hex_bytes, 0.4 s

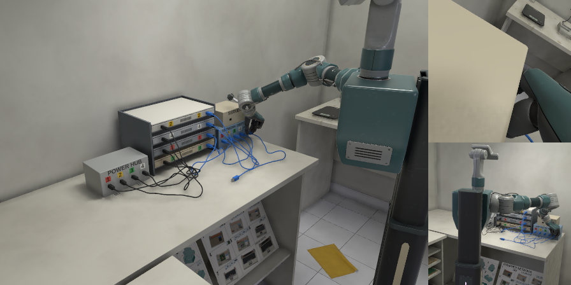R 168 592 1575, -14 98 14, 69 0 72, 9, tips 17 35 124, 23 60 125, 6 58 124, -10 43 56, -22 41 51. Base. Camera 639, 0 38 92, 100 1 0

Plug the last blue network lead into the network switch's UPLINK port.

8377FE801800800800FFF7F37EE8038008008008008008008008008008008008008008007FC
